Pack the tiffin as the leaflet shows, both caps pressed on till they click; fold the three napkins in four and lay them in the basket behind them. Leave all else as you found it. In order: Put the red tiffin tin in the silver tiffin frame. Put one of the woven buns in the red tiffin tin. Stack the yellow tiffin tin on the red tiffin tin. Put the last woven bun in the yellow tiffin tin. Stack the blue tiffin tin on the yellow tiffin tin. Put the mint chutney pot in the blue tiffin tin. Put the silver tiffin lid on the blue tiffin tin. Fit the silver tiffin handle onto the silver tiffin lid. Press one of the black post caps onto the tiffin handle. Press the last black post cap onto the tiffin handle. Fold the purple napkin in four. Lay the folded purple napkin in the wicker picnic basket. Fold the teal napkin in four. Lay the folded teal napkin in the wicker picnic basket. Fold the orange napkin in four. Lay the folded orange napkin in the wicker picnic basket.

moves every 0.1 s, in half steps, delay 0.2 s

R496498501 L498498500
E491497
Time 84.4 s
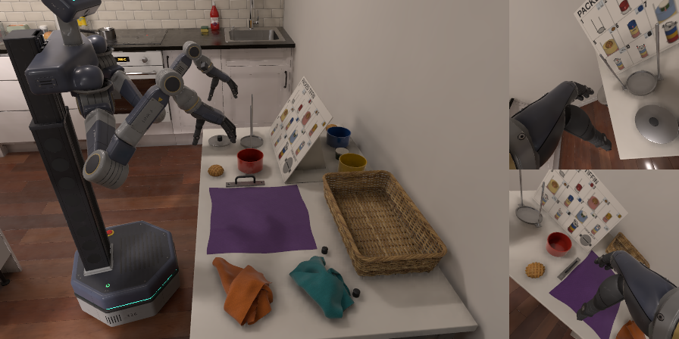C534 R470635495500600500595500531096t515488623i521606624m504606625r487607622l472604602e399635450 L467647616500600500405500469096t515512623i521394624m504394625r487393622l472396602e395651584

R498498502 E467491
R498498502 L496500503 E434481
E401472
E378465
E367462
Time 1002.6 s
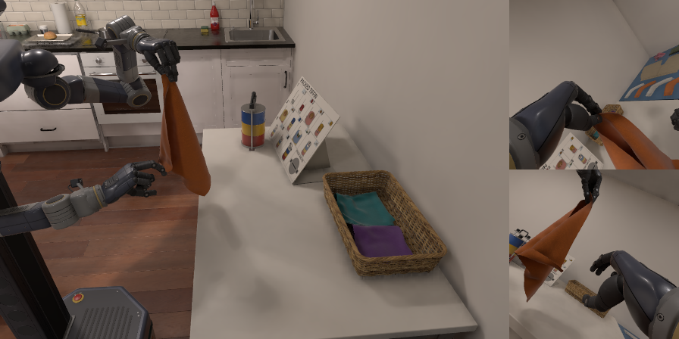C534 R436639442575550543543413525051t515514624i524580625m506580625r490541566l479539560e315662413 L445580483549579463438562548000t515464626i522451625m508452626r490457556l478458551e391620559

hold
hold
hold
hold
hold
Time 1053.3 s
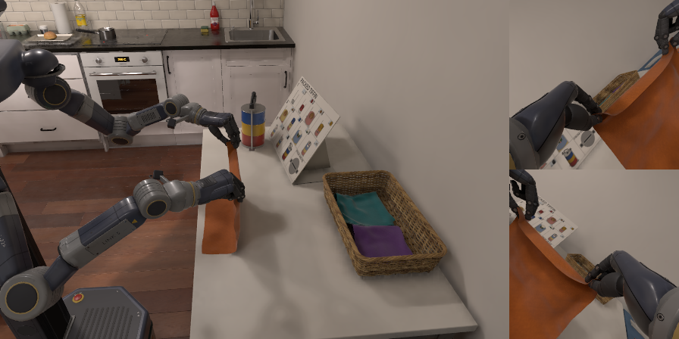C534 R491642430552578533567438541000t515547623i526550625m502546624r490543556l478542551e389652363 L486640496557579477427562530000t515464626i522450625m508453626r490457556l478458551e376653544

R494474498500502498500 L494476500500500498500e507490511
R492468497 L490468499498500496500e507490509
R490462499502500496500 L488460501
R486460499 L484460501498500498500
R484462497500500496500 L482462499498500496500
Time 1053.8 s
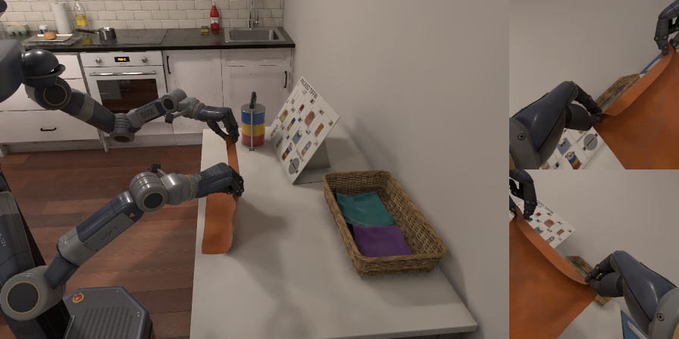C534 R490636430554578533566437541000t515547623i526550625m502546624r490543556l478542551e391651362 L485634496559577476428563529000t515464626i522450625m508453626r490457556l478458551e377651546

R482466497500500496500 L482464499
R482468497502500496500 L480466498500500496500
R478468496e501492490 L476468498498500496500
R474468498502500498500e499492490 L472468500
R470468498502500496500e497498494 L468470499498500498500
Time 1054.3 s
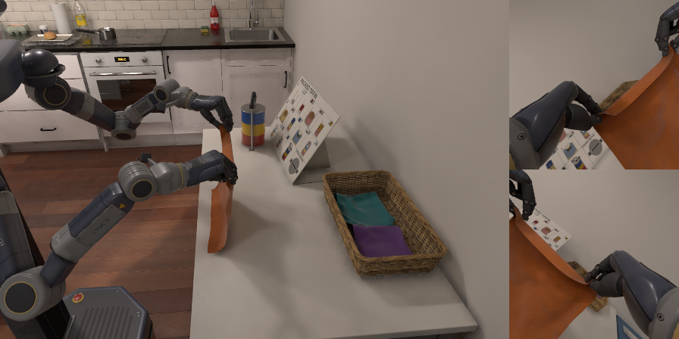C534 R486626429556575534564434540000t515547623i526550625m502546624r490543556l478542551e391649361 L481624495561575475430566529000t515464626i522450625m508453626r490457556l478458551e378650547

R466470497e492502495 L466470497498500496500
R462474497500500498500e492502495 L464474497
R460478497502500496500e486506495 L462478497500500496500
R462484497 L462484497
R462488497500500498500 L462488497498500498500
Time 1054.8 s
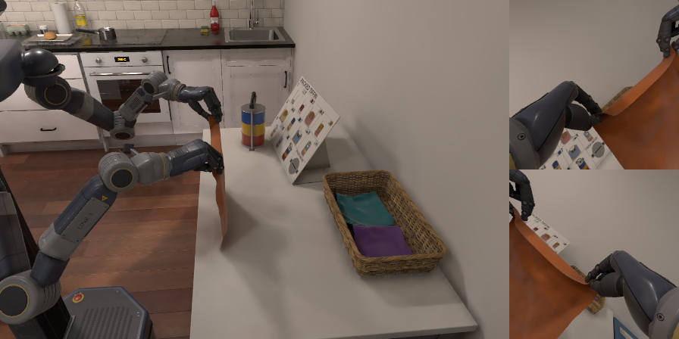C534 R478618429558573536562432538000t515547623i526550625m502546624r490543556l478542551e390649359 L472616495563573474432568528000t515464626i522450625m508453626r490457556l478458551e376650548

R460492497500500498500 L462492497
R460494497 L460494497
R458496497 L458496497500500498500
R458496497 L456496496
R456496496502500498500 L456496496
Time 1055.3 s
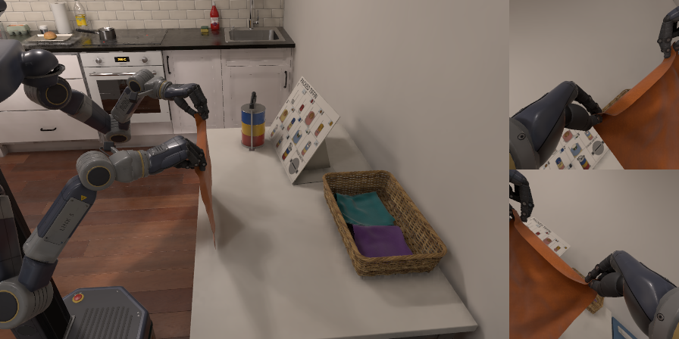C534 R468616428560572536561430537000t515547623i526550625m502546624r490543556l478542551e384652359 L462614494565572474434570527000t515464626i522450625m508453626r490457556l478458551e372653548

R456496494 L458496497
R458498497 L458498497e480510498
R458500497 L456500496e474510498
R456506496e468514501 L454506496500500500500e469516489
R454512496e461518507 L454510496e465524481
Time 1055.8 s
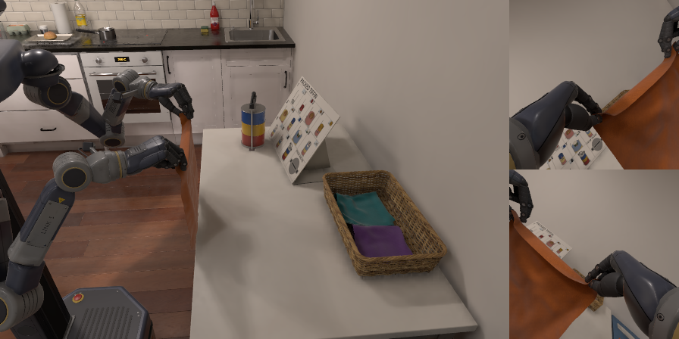C534 R456615427560571537560429537000t515547623i526550625m502546624r490543556l478542551e377657360 L451613493565571474434570527000t515464626i522450625m508453626r490457556l478458551e366656546

R464516495e463524515 L464516497e466524477
R476522498 L478522498
R490534499 L492534499
R500542500 L500542500
R504536500 L504536500
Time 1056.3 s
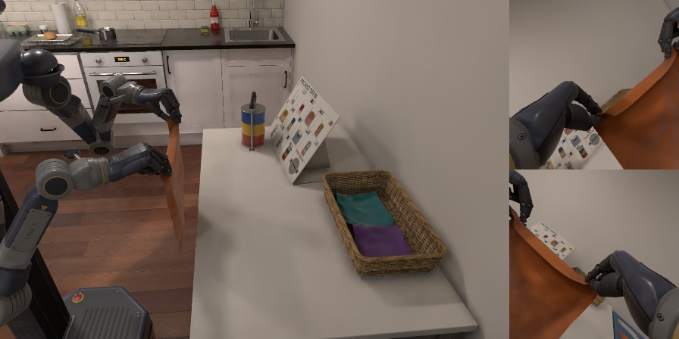C534 R448620426560571537560429537000t515547623i526550625m502546624r490543556l478542551e367663364 L442618492565571474434571527000t515464626i522450625m508453626r490457556l478458551e356663541

R506526500 L506526500
R516514501 L514514501
R526506502 L526506502
R536502503 L538502503
R542502503 L544502506
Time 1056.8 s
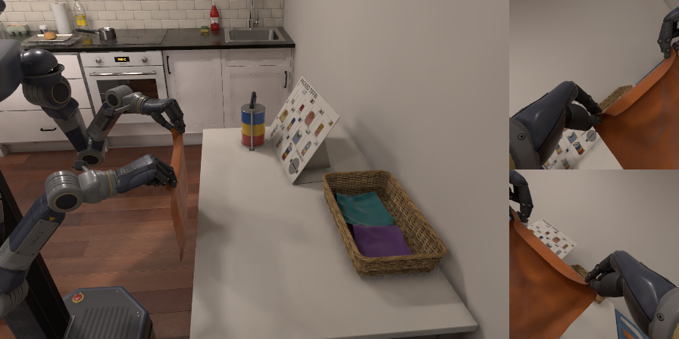C534 R451628427560571537561429537000t515547623i526550625m502546624r490543556l478542551e359668372 L445625492565571474434570527000t515464626i522450625m508453626r490457556l478458551e349668531

R544500504 L544500506
R542500503 L542500503
R538502503 L540502503e526482522
R536504503498500500500 L536506503500500500500
R536506503498500502500 L534508503
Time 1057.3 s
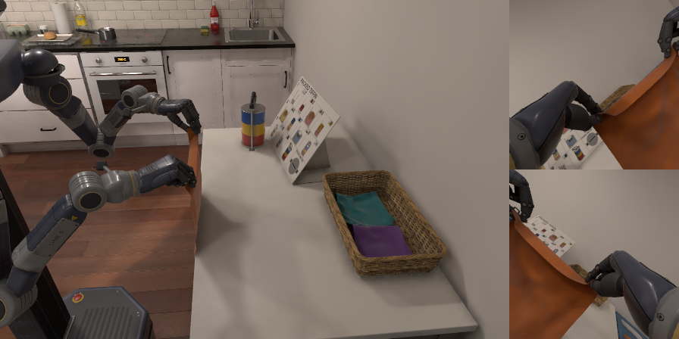C534 R463629428560571537561430537000t515547623i526550625m502546624r490543556l478542551e369663366 L457626493565571474434570527000t515464626i522450625m508453626r490457556l478458551e357664538

R534510503 L536510505500500502500
R534512503e523486490 L536512503
R532514503498500502500e523486490 L532512503502500502500
R526512500 L526512502
R520510500 L520510504
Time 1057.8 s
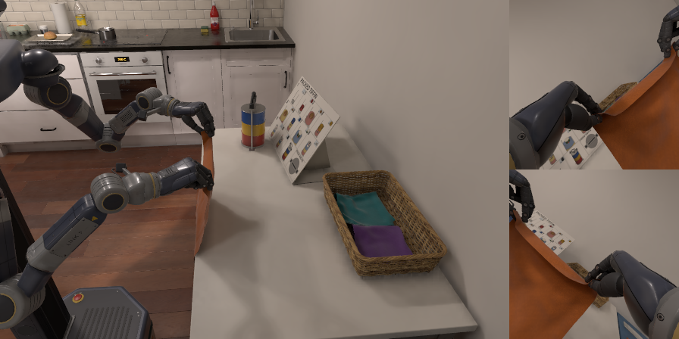C534 R473632429559572536562431538000t515547623i526550625m502546624r490543556l478542551e376659363 L468629494563573474433569527000t515464626i522450625m508453626r490457556l478458551e364660542

R512506501 L512508503
R506504500 L506504500500498500500
hold
hold
L498498502
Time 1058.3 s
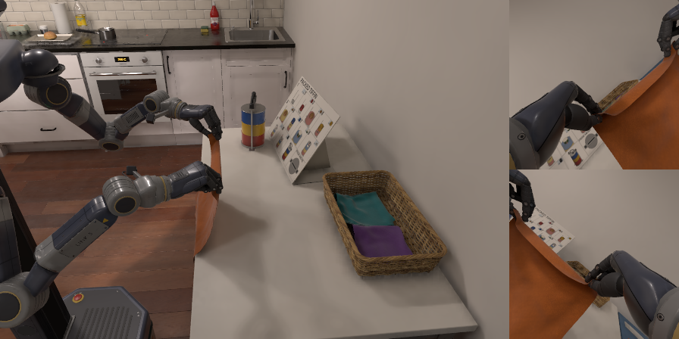C534 R478634429558573536562432538000t515547623i526550625m502546624r490543556l478542551e379658363 L472632495563573475432568527000t515464626i522450625m508453626r490457556l478458551e366659542

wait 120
R500500500 L500500500
R502502500500500502500 L502502500
R504506500 L506506500
R508510503 L510510501
R512514503 L514514501502502502500
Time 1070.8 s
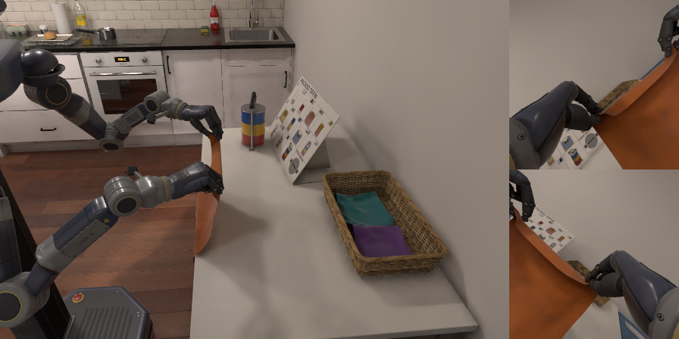C534 R478635429558574536563432538000t515547623i526550625m502546624r490543556l478542551e379658363 L473632495563573475432568527000t515464626i522450625m508453626r490457556l478458551e366659542

R516518501498500502500 L518518501
R518518501 L518520501
R518520501498500502500 L518520501502500502500
R516520501498500504500 L516520501
R516520501 L516520501502500502500
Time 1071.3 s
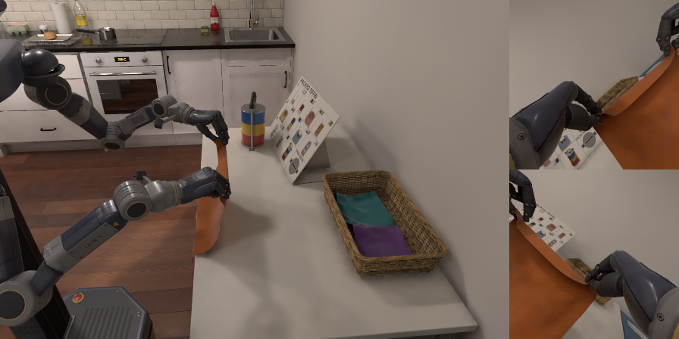C534 R483639429557575535564433539000t515547623i526550625m502546624r490543556l478542551e381657363 L478637495562574475431567528000t515464626i522450625m508453626r490457556l478458551e368658543

R516520501498500502500 L516522501502500504500
R516522501498500504500 L516522501502500504500
R514524501498500504500 L514522501
R514524501498500502500 L514522501502500504500
R512524501498500502500 L510524501
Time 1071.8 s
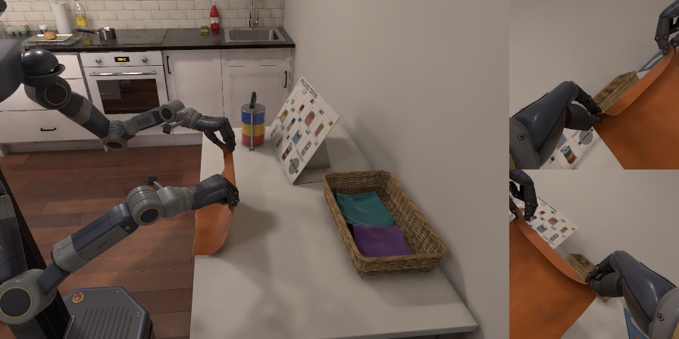C534 R488646430554577534566437540000t515547623i526550625m502546624r490543556l478542551e384656364 L483644496559577476429564530000t515464626i522450625m508453626r490457556l478458551e370657543

R510524501498500504500 L508524501502500502500
R504526500 L504526500
R500526500e496502500 L500526502500498502500e496502500
R498524500e496502498 L496522502
R498518500 L494518500500500500500
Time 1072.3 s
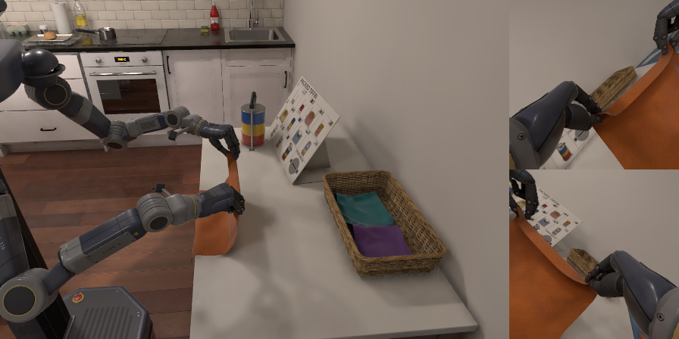C534 R491653430552579533567439542000t515547623i526550625m502546624r490543556l478542551e385656364 L486651496557579477427562530000t515464626i522450625m508453626r490457556l478458551e371657542

R498512500 L496512500
R498506500 L498506500
L498502500
hold
hold
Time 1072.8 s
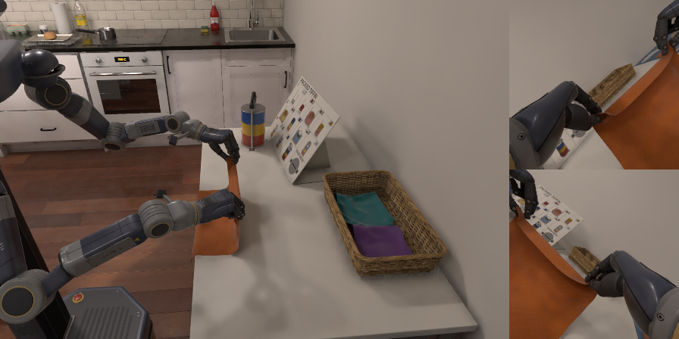C534 R491657430552579533567439542000t515547623i526550625m502546624r490543556l478542551e383657364 L486655496557579477427562530000t515464626i522450625m508453626r490457556l478458551e369658542

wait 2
R496500500 L496500500
R494502498 L492504499
R490506497 L488508499
R484510499500500498500 L484510499
R478516498 L478516498500500498500
R476520498500500498500 L474520498
R474520496 L474522500
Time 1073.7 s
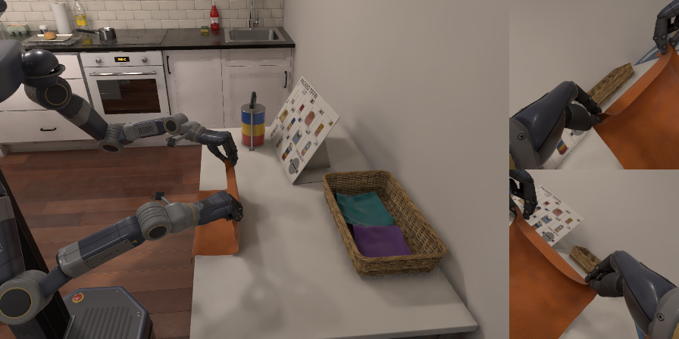C534 R489659430552579533567438541000t515547623i526550625m502546624r490543556l478542551e381658365 L484657496557579477427562530000t515464626i522450625m508453626r490457556l478458551e367660541

R474522496500500498500 L474522498498500498500
R474522498502500498500 L474524498
R474522498502500498500 L472524498500500498500
R474522498502500496500 L472522500498500496500
R474522498502500496500 L474524498498500496500
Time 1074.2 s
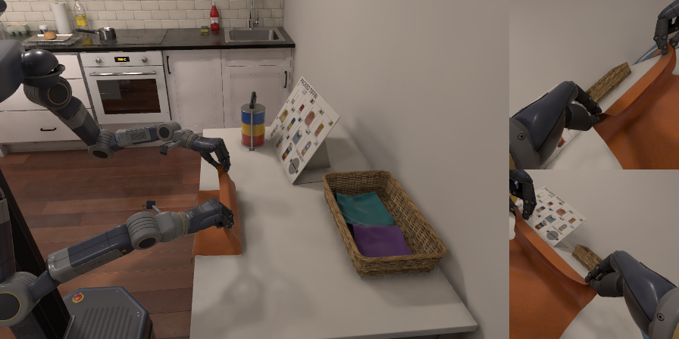C534 R483665429554577533566437541000t515547623i526550625m502546624r490543556l478542551e372663367 L477663495558578476428563529000t515464626i522450625m508453626r490457556l478458551e358665536

R474522498502500496500 L474524498498500496500
R474522496 L474524498498500496500e467508485
R474524496502500496500e470500494 L474524498498500496500
R472524498502500494500 L472524498498500496500
R472524498502500494500 L472522500499500494500
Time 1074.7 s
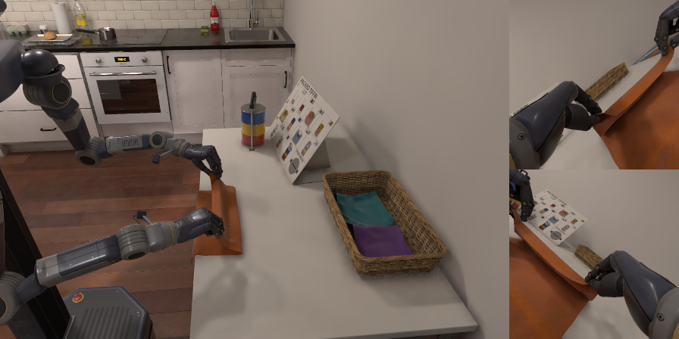C534 R476671429556575535564434539000t515547623i526550625m502546624r490543556l478542551e362666369 L470670495562575475431567528000t515464626i522450625m508453626r490457556l478458551e348668531

R474522498502498494500 L472522498499500494500
R476522498502500494500e506458428 L474524498497500494500
R474526496504500494500e537426397 L474522498497502494500
R472524496507500493500e554412400 L472524500497502492500e470490524
R474520496507500491500e546432436 L470526500497500492500e466496497
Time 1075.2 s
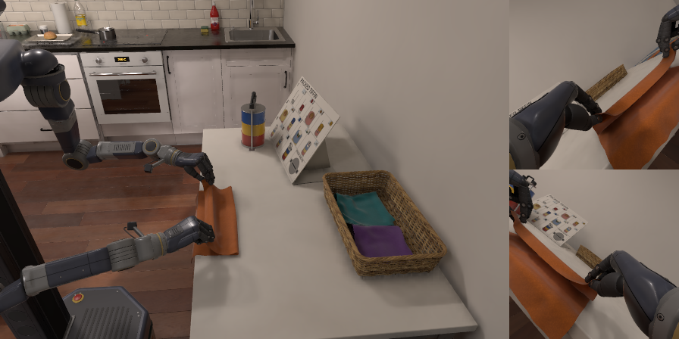C534 R470677428561571537560429537000t515547623i526550625m502546624r490543556l478542551e357661359 L464676494566570474435571526000t515464626i522450625m508453626r490457556l478458551e338669527

R478518496505500490500 L474522500497500492500e469502481
R478514500505498492500 L478512496497500490500e480498496
R480512500505500492500 L480512498497500490500e486490523
R482514499505500490500 L480514498497502490500e489484533
R482512499505500490500 L482514501497502492500e493486532
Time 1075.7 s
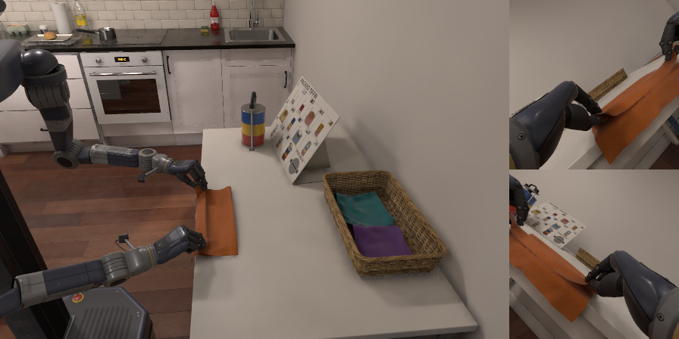C534 R463683427566564541554423533000t515547623i526549625m502546624r490543556l478542551e366646344 L457681493572564471441577524000t515464626i522450625m508453625r490457556l478458551e330668527

R486508499504500494500 L486510503497498494500e496490522
R490504499502500496500 L492506501498498496500e497496510
L496500502e500498502
R498500500
hold
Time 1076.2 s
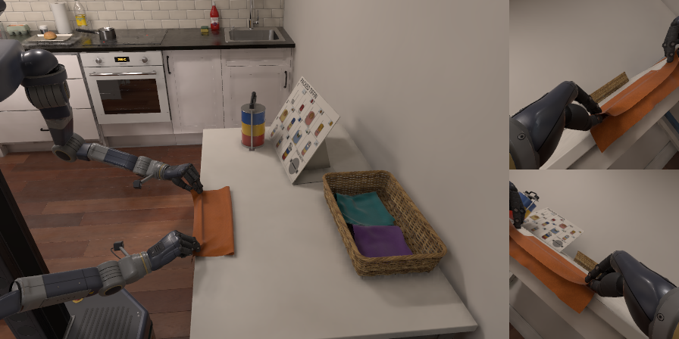C534 R460686427570558543549418530000t515547623i526549625m502546624r490543556l478542551e366646343 L454685493576558470446581522000t515464626i522450625m508453625r490457556l478458551e328665534

hold
L498498500500500498500
hold
L496500500
R496500500 L494500500500502502500
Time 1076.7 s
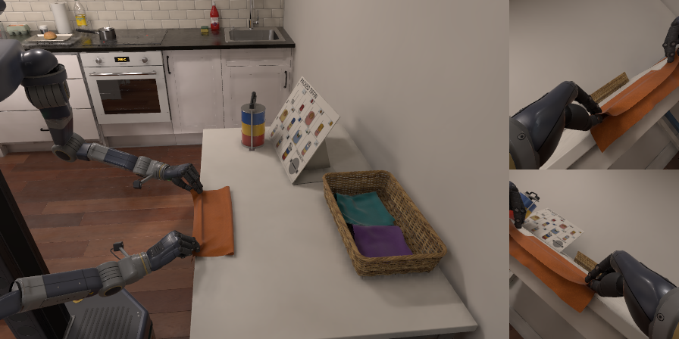C534 R460686427570557543549418530000t515547623i526549625m502546624r490543556l478542551e366646343 L454685493576558470447582522000t515464626i522450625m508453625r490457556l478458551e328665534

R492500499 L492500501500506504500
R488500499 L490500501501508506500
R488498501t502515494i495490496m503493496r500500501 L490500501503510506500t502476491i499511495m497509495l500500501e507486531
R492498501t501505497i497496498m503499498r500499504l500499501 L494498501503508506500t501485495i500505498m498503497r500502504l501501503
R496498500t500492500i498505500m503508500r500498509l500499504 L498498500501506506500t500496498i501495500m500492500r500503508l501502507
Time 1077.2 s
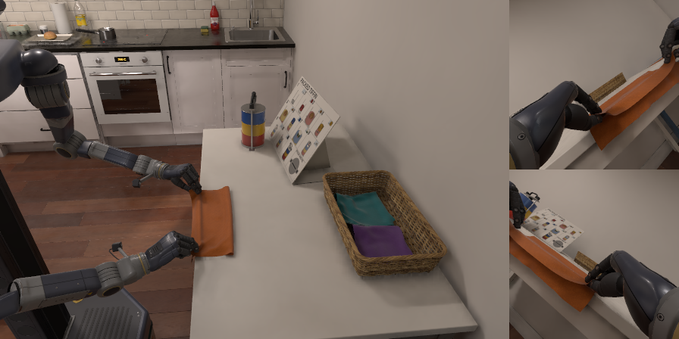C534 R458686427570557543549418530000t515547623i526549625m502546624r490543556l478542551e365646343 L452685493573560467445580524000t515464626i522450625m508453625r490457556l478458551e328663538

R498494498t498488501i499507500m500511500r500499506l501498505 L500498500502504504500t500501499i501488502m501489500r500502505l500502505
R498494498t498488502i498505499 L500498500502504502500i501490500m501490500r500500503e507498507
R498494500t498487501i499507499m500511501r500500502l500500502 L500498500502504502500t500506500i500492499m500491500r500500502l500500502
R496494500i500507499r500499503l500500502 L500498500502504502500t500506500i500496499m500494500
Rt500495500i500505500r500500502 L498498500502504502500t500505500i500496500m500496500r500500502
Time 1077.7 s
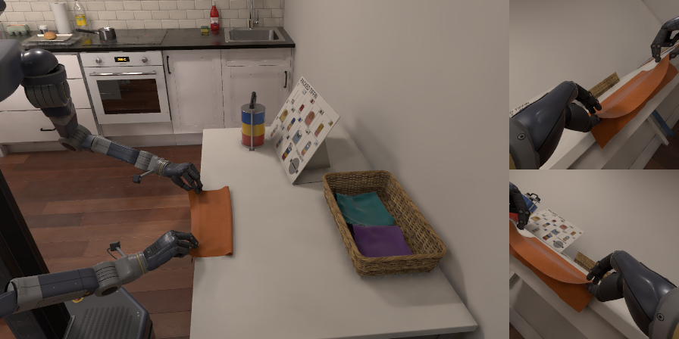C534 R458685427570557543549418530005t515537624i524557626m506557625r490541563l479540556e364645343 L452685493568564464443577529007t515464625i524441627m506442625r490459562l478461557e330661543

R494498500t500496500i500505500m500504500r500500501l500500502 L496496500502504504500t500506500i500495500m500495500r500500502l501500501e505492512
R494496500 L494496500502504504500
R490496497t500497500i500504500m500503500l500500501 L492498501502504504500t500504500i500497500
R486498495 L488498501504504504500i500498500m500498500
R482498495500500502500t500497500i500502500m500502500 L484500503504506504500t500502500i500498500m500498500e499486518
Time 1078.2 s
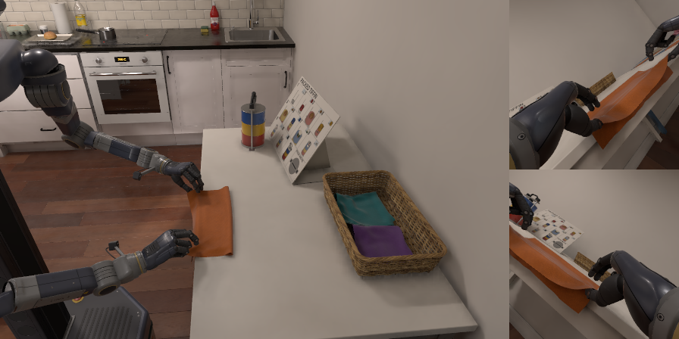C534 R457685427570557543549418530022t515528624i523565625m506565625r490541566l478540558e363645342 L451685493565566463442575533022t515471625i524435625m506435625r490460565l479461559e332659547

R478498494l501499501 L480500504502506504500e493486515
R477498492i500502500m500502500 L476500504502506504500t500502500i500498500m500498500e491484517
R477498490 L476500504504506504500t500502500e492484519
R479496492498500502500t501498500i500502500m500502500 L477500506504504504500t500503500i500498500m500498500e493484517
R480496494498498504500 L480498504502504504500t500502500e493484515
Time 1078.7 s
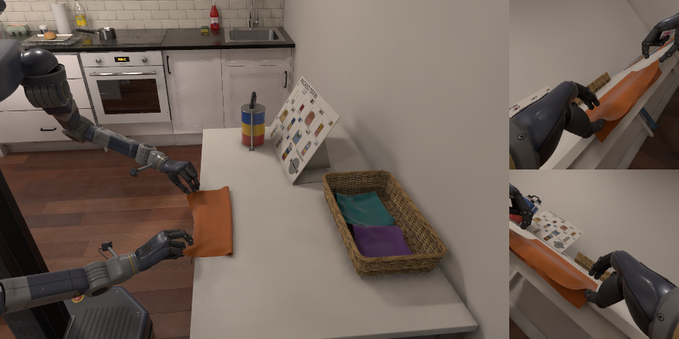C534 R452684425569558543550419530029t514525624i523569625m506569625r490541566l479539559e360643340 L447685494560570461441571538029t515475624i524431625m506431625r490460566l479461559e331654552

R480496496t500498500i500502500m500502500 L480498502502504504500t500502500i500498500m500498500
R478496494498500504500 L480498502502504502500
R478494496t500498500i500502500m500502500 L480498504502504502500t500502500i500498500m500498500
R480492496498500504500 L478498504502504502500
R480492496t500498500i500502500m500502500 L478498502502504504500t500502500i500498500m500498500
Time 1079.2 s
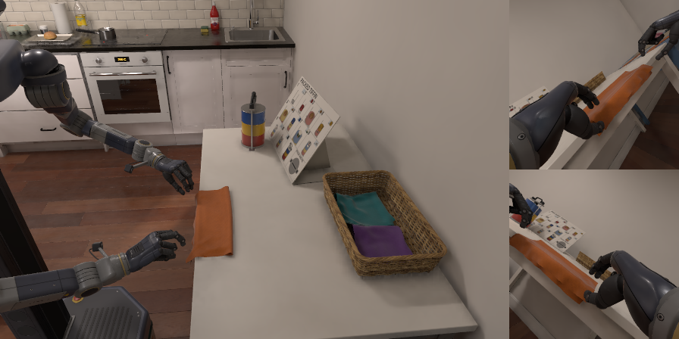C534 R447683423568561542551420532034t515522624i524571625m506571625r490541566l479539560e356641338 L441685495556573461440568542034t515478624i524429625m506428625r490460566l479461559e328650556

R480492494498500504500 L480498500502504504500m500499500
R482492497t500498500 L482498502502504502500m500499500
R484492499498500502500m500501500 L484498503502502502500t500501500
R488494497 L486498501
R492496499 L492498499502502500500
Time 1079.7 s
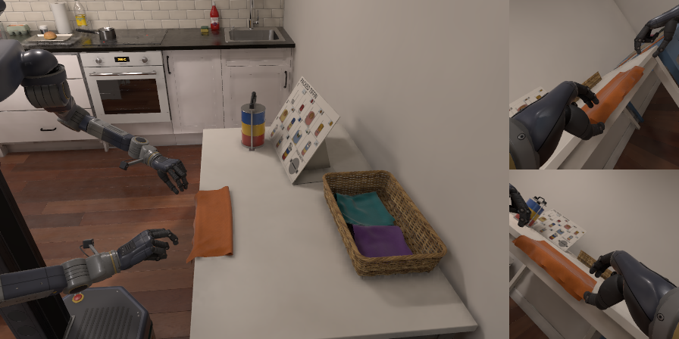C534 R442682422566563541554423533038t515520624i524574625m506574625r490541566l479539560e350639336 L436685496552575460439566545039t515480624i524426625m507426625r490460566l479461559e326646559

R496498500 L496500500
hold
hold
L498498500
hold
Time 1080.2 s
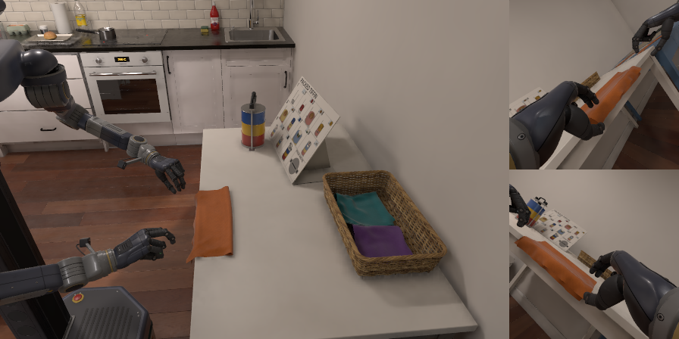C534 R440681422565564540554423534040t515519624i524574625m506574626r490541566l479539560e349638336 L434685496551576461439565546039t515480624i524426625m507426625r490460566l479461559e325645560

L498500500
L499510494502498504500
L499528486505494508500
L500544478507490513500e522508498
L500552472509488513500e527514494
L501548466511484509500e535516495
L503538460508482503500e539516495
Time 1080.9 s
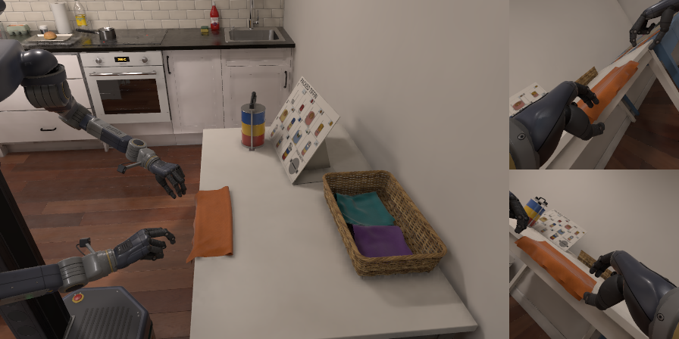C534 R440681422565564540554423534040t515519624i524574625m506574626r490541566l479539560e349638336 L434691493548580465434559546039t515480624i524426625m507426625r490460566l479461559e328646560

L504520452504482494500e543516494
L502500448499482486500e541514491
L497484446492486479500e537514491
L493472445488492477500e531514489
L490468451486496479500e525512490
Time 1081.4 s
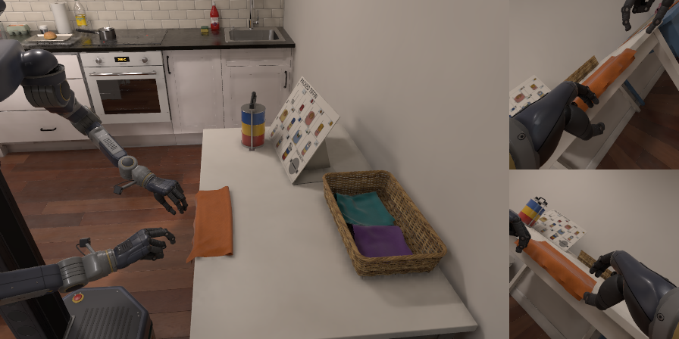C534 R440681422565564540554423534040t515519624i524574625m506574626r490541566l479539560e349638336 L436699483551583477427556539039t515480624i524426625m507426625r490460566l479461559e338650558

L491472463487498483500e519508492
L492482477491500489500
hold
hold
hold
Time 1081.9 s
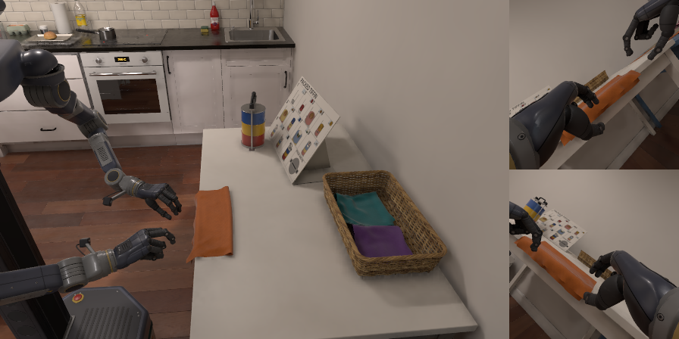C534 R440681422566564540554423534040t515519624i524574625m506574626r490541566l479539560e349638336 L434692470567568471437573527039t515480624i524426625m507426625r490460566l479461559e344653556

hold
hold
hold
L500500502
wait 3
R498496500500498502500i500501500 L498500498t500501500i500499500m500499500
R498492500t500499500m500501500 L498502496500500498500t500503500i500497500m500498500
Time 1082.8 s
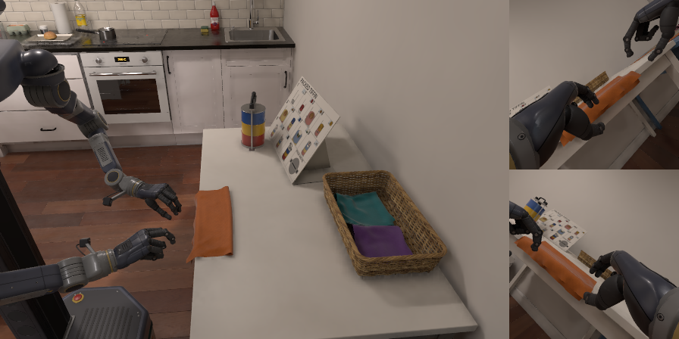C534 R440681422565564540554423534040t515519624i524574625m506574626r490541566l479539560e349638336 L434692470567568471437573527039t515480624i524426625m507426625r490460566l479461559e344653556

R502486500498496504500 L500502494498500496500m500498500
R504482502496494506500t500498500i500502500m500502500 L501504490498498496500t501504500i500496500m500496500
R506476504494492505500m500501500 L505506488497498494500
R510470505493492507500t500498500i500502500m500502500e511484491 L505508486497498492500t500503500i500497500m500496500
R511468507493490509500e513486493 L507506487497498492500t500504500i500496500m500496500
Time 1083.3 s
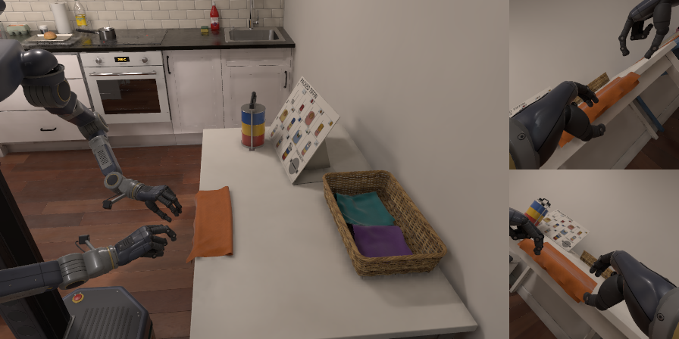C534 R441678422561567541556426538043t515518624i524576625m506576626r490541566l479539560e349636335 L435693468569566471439575526047t515484624i524422625m507422625r490460566l479461559e345654554

R513472507493490509500t500498500i500501500e510496497 L507506487497498492500
R515474509493490507500i500501500e503514506 L507506489497498492500t500505500i500496500m500496500
R517474513493488507500t500498500i500502500m500502499 L507506489497498492500
R519476514493488507500 L507504491497498492500t500505500i500495500m500495500
R519480512493490507500t501498500i500502500m500502500e499554538 L507504493497500492500t500503500i500497500m500497500
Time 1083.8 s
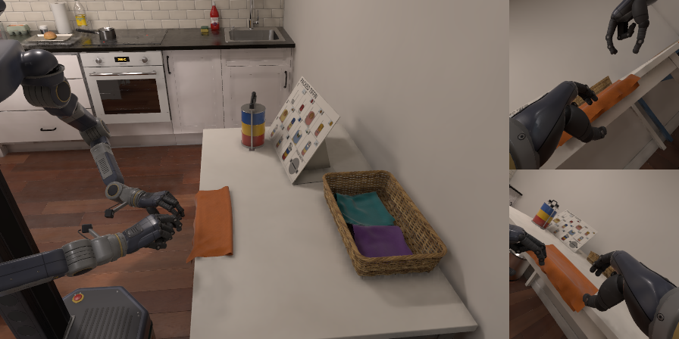C534 R445671424551575542558434548047t515516624i524577625m506578626r490541566l479539560e351635334 L438694465574560470445580522058t515489624i524417625m507417625r490460566l479461559e348658550

R519486510491490509500e518536528 L507504493497500492500t500505500i500495500m500495500
R521488512491490509500m500501500 L507502493497498490500
R525488516487486507500t500499500i500501500 L506500495497498490500t500504500i500496500m500496500
R526490520482480504500t500499500m500501500 L508500495497498492500t500503500i500497500m500497500
R530490527480478504500i500501500 L510500497497498492500
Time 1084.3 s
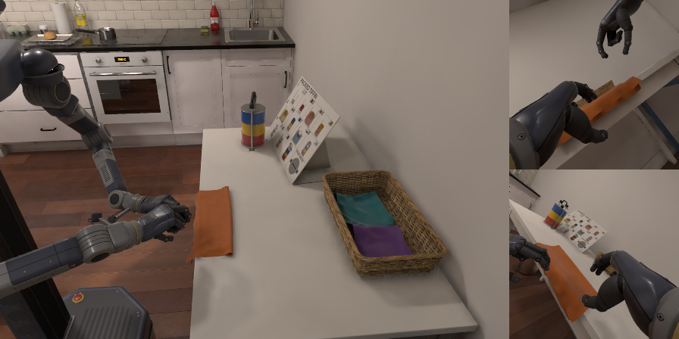C534 R450667427540582541557443559051t515514624i524580625m506580625r490541566l479539560e355645341 L440695462580552469451585519070t515495624i524411625m507411625r490460566l479461559e350660546

R533490533480478504500t500498500i500502500m500501500 L508500499497498492500t500503500i500498500m500498500
R535492537480478504500t500499500m500501500 L510498501497498492500
R537492539480478504500t500498500m500502500 L510500499497498492500t500502500i500498500m500498500
R539492541480478502500t500499500m500501500 L512500499497498490500
R537494541480478502500t500499500i500501500m500501500 L512500499497498490500t500502500i500498500m500498500
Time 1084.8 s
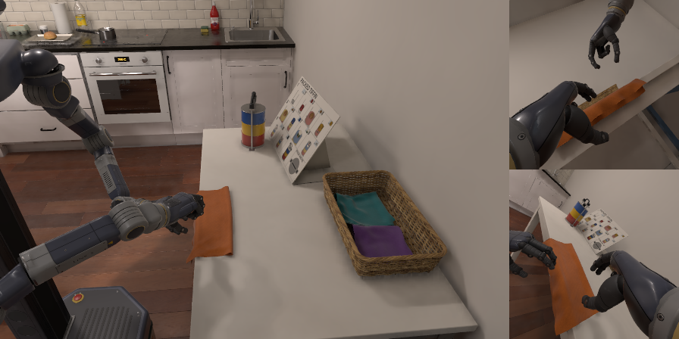C534 R460665435528591531545459579054t515512624i524582625m506581625r490541566l479539560e380635340 L443695462584545469458589516077t515499624i524408625m507407625r490460566l479461559e352662542

R535496541480478504500t500499500 L514500499497498492500
R531496541480478502500 L516498499497498494500
R529500541480476500500e568462552 L516498499498498496500
R527506540482476499500t500499500i500501500m500501500 L516500499500500496500
R525514542484476499500 L520500502
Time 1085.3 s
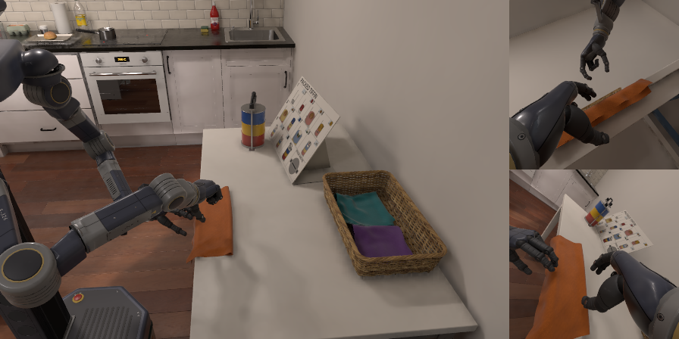C534 R469665446520596518527477594056t515511624i524583625m506582625r490541566l479539560e403625351 L448695461588538470464593512081t515502624i524406625m507405625r490460566l479461559e354665537

R522522544484476499500 L522500502498500498500t500499500
R522528544484474499500 L524500500498500498500
R521530542484476499500m500501500 L524498500
R515526537486480499500 L520498500500500498500
R510522529490484499500 L516498501
